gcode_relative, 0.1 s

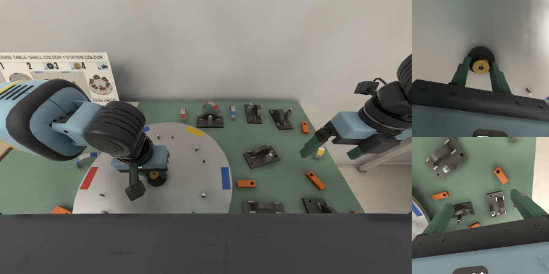R 353 -310 1005, 0 0 -100, -4 -100 0, 110. L 332 148 920, 0 1 -100, -4 100 1, 38. Base. Head 0 54. Camera 185 0 1307, 59 0 -81, 0 -100 0

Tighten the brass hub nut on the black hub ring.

T2 G91 G1 X-0.3 Y-0.1 Z-0.5 A-0.6 B0.3 C12.4 S37.9
